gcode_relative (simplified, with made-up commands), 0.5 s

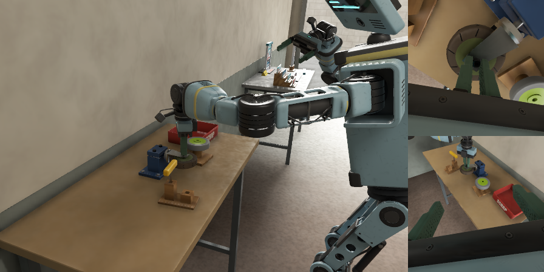R 384 -55 416, 37 83 -41, 92 -27 28, 110. L 542 443 112, 0 0 -100, 70 -72 0, 12. Base. Camera -107 1252 593, 53 -76 -38, -81 -58 3

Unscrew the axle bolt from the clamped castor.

T2 G91 G1 X0.3 Y0.2 Z0.3 A-0.1 B0.3 C61.0 S0.0
